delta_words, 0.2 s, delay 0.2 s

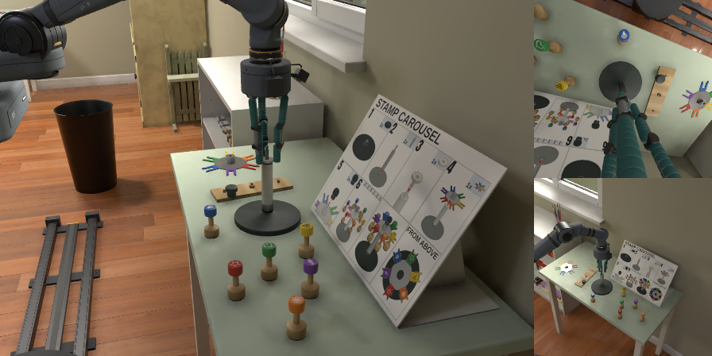R -4 413 1014, 0 100 -1, -97 1 26, 27. Camera 570, 0 42 91, 100 1 0

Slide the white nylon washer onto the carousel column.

R right 1 down 4 near 1 open 19
